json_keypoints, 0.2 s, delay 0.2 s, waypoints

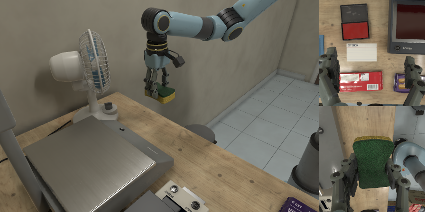R 488 -495 174, -1 0 -100, -100 1 1, 44. L 624 241 199, 47 0 -88, 0 -100 0, 104. Camera 952 -29 536, -59 -59 -54, -70 72 -2
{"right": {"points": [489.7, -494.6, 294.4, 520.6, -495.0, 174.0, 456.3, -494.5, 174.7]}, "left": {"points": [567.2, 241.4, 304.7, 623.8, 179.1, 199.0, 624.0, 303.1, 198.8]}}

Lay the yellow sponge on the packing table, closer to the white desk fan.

{"right": {"points": [486.7, -520.9, 306.9, 517.5, -521.2, 186.7, 454.9, -521.3, 187.0]}, "left": {"points": [563.7, 241.3, 302.1, 623.5, 178.8, 198.4, 623.7, 302.8, 197.9]}}
